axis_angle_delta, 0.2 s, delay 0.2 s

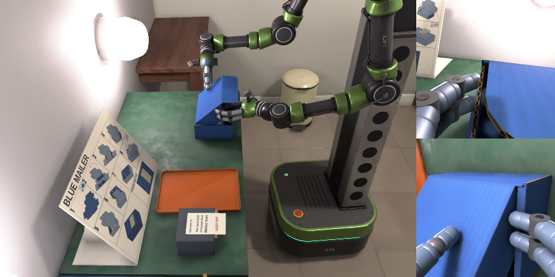R 553 -91 106, 3 70 -71, -4 -71 -70, 51, tips 0 -36 146, 12 32 146, -12 32 146. L 519 109 126, 100 -5 -8, -5 -100 0, 0, tips 0 3 140, 12 -12 149, -12 -14 145. Base. Camera 591 1269 953, -1 -77 -64, -100 6 -5

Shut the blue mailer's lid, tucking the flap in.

right position: 0.0 0.2 -0.4; rotation: 0.94 -0.25 -0.22 0.3; gripper: 6.2; thumb: 0.0 0.0 0.0; index: 0.0 1.1 0.2; middle: 0.0 1.0 0.2
left position: 0.1 0.0 -0.1; rotation: -0.36 0.43 -0.83 0.1; gripper: 1.3; thumb: 0.0 0.9 0.1; index: 0.0 -0.9 -0.2; middle: 0.0 -0.8 0.0
base: 0.0 0.0 0.0
